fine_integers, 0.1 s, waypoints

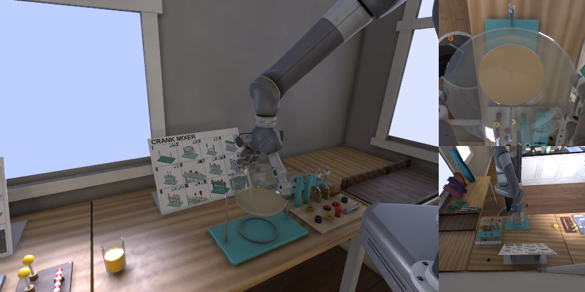R 356 370 1005, -1 0 -100, 86 50 -1, 152, tips 0 -111 163, 30 101 171, 0 107 166, -30 101 171. Base. Camera -318 446 1342, 94 8 -32, 9 -100 1
35555,36958,100519,-15647,-27195,76,15230,0,-11133,16301,3034,10082,17114,0,10681,16621,-3034,10054,17125,0,0,0

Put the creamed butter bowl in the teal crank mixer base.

35541,36988,96169,-15685,-27261,11,15230,0,-8295,17631,3034,8447,17802,0,9242,17304,-3034,8405,17808,19,0,-1
